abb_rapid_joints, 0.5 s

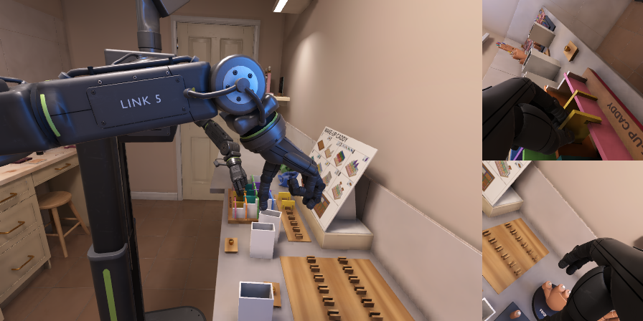R joints 106 127 -97 131 84 -64 4, 302 -470 322, 0 0 -100, 100 0 0, 65, tips 13 1 105, 20 78 106, 5 78 105, -8 34 56, -18 33 50. L joints 45 54 -89 115 65 -26 -46, 357 77 74, 29 -14 -95, 15 98 -11, 0, tips 11 -34 104, 19 -45 106, 4 -46 104, -9 -36 47, -18 -36 42. Torso joints 935. Base. Camera 146 -783 497, 23 93 -30, 97 -22 4
T_ROB_R: MoveAbsJ [106.4,127.0,-97.3,130.8,83.8,-63.7,4.5], vmax, fine, tool0;
T_ROB_R: g_MoveTo 65.1;
T_ROB_R: Set_thumb [12.9,0.7,104.6];
T_ROB_R: Set_index [19.9,78.4,105.7];
T_ROB_R: Set_middle [5.5,78.4,105.2];
T_ROB_R: Set_ring [-8.4,33.7,55.6];
T_ROB_R: Set_little [-18.2,32.6,50.1];
T_ROB_L: MoveAbsJ [44.6,53.8,-89.3,115.5,64.6,-25.7,-46.3], vmax, fine, tool0;
T_ROB_L: g_MoveTo 0.0;
T_ROB_L: Set_thumb [10.6,-33.8,103.9];
T_ROB_L: Set_index [18.6,-44.5,105.7];
T_ROB_L: Set_middle [3.7,-45.7,104.5];
T_ROB_L: Set_ring [-8.8,-36.0,46.6];
T_ROB_L: Set_little [-18.4,-35.5,42.5];
Set_torso [935.0];
Set_base [0.0,0.0,0.0];

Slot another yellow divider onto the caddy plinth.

T_ROB_R: MoveAbsJ [106.4,127.0,-97.2,130.8,83.7,-63.8,4.5], vmax, fine, tool0;
T_ROB_R: g_MoveTo 65.0;
T_ROB_R: Set_thumb [12.8,0.8,104.5];
T_ROB_R: Set_ring [-8.6,34.2,54.8];
T_ROB_R: Set_little [-17.6,32.5,49.9];
T_ROB_L: MoveAbsJ [43.7,52.4,-90.3,112.5,65.4,-24.0,-48.4], vmax, fine, tool0;
T_ROB_L: Set_thumb [16.3,-64.5,86.1];
T_ROB_L: Set_index [15.8,-26.9,96.8];
T_ROB_L: Set_middle [4.4,-30.8,95.7];
T_ROB_L: Set_ring [-8.5,-35.7,46.8];
T_ROB_L: Set_little [-18.1,-35.5,42.4];
Set_base [-0.1,0.0,0.0];
